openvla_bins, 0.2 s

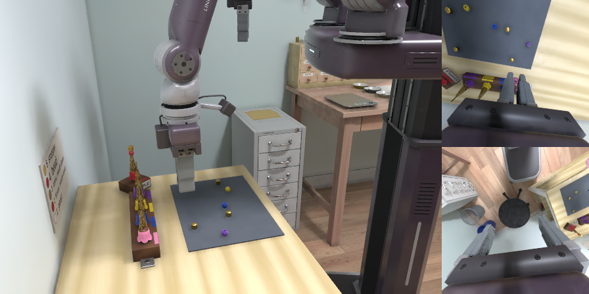R 66 -326 1073, 2 93 37, -9 37 -92, 94. L -65 66 683, 3 93 38, 25 36 -90, 12. Base. Camera 431, -2 -93 -37

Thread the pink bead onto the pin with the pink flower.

128 128 128 128 128 128 255 102 127 109 128 128 128 26 128 128 128
